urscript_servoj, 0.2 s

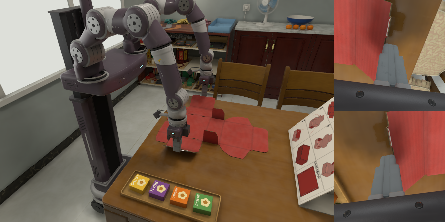R joints 8 45 27 89 -2 19 -6, 452 -245 851, 0 -1 -100, 0 100 -1, 0. L joints 8 45 27 89 -1 19 -7, 450 244 851, 0 0 -100, 0 100 0, 0. Torso joints 769. Base. Camera 660 -858 1432, -32 79 -53, 93 36 -3
servoj([0.1359, 0.7878, 0.4714, 1.5552, -0.0359, 0.3256, -0.0992]) # right
rq_move(255) # right
servoj([0.1396, 0.7827, 0.4748, 1.5595, -0.0146, 0.3250, -0.1254]) # left
rq_move(255) # left
set_torso([0.769])
set_base([0.000, 0.000, 0.0000])

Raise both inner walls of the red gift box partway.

servoj([0.1648, 0.8200, 0.4725, 1.5318, -0.0058, 0.3206, -0.1563]) # right
servoj([0.1676, 0.8160, 0.4756, 1.5331, 0.0152, 0.3202, -0.1825]) # left
